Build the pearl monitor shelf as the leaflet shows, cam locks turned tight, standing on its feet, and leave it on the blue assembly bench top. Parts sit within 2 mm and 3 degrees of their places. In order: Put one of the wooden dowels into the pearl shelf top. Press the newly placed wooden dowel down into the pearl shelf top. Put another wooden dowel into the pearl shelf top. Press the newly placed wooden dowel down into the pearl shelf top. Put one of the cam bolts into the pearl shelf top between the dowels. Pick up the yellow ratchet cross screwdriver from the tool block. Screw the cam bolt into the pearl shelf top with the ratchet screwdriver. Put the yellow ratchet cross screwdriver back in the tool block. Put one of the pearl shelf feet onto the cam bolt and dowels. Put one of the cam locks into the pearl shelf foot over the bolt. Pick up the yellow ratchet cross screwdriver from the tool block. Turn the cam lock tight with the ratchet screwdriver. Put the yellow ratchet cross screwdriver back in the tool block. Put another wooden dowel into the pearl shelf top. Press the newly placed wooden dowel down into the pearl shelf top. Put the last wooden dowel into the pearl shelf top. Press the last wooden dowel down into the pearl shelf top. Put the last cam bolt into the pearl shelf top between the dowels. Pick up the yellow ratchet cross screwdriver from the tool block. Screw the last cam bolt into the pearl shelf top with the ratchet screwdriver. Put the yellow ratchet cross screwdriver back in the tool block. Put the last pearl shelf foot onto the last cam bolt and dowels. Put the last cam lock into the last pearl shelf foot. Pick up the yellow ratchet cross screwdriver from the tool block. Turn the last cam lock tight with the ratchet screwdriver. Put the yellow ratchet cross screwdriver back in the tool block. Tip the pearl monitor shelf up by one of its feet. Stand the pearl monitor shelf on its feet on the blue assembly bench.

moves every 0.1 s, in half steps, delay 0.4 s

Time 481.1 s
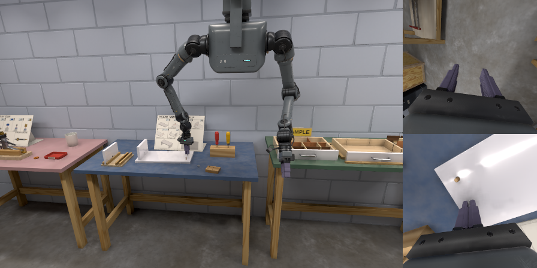C518 R468674662500600499410500544005e437534661 L605652523493586450509550586050e639558621

R500502500500568500500
R500502500500530500500
hold
hold
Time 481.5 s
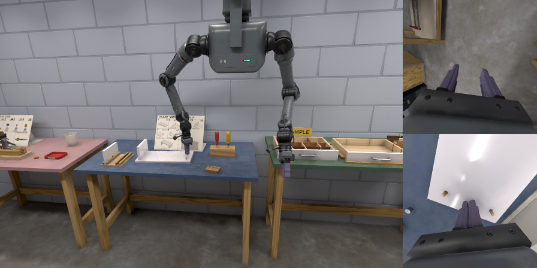C518 R468674662500600500460500592005e440533666 L605652523493586450509550586050e639558621

hold
R500500500500502500519
hold
hold
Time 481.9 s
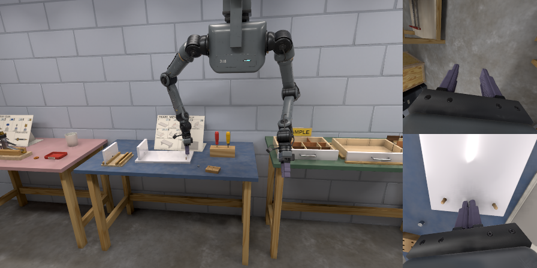C518 R468674662500600500481500598005e442532669 L605652523493586450509550586050e639558621

hold
hold
hold
R502496499
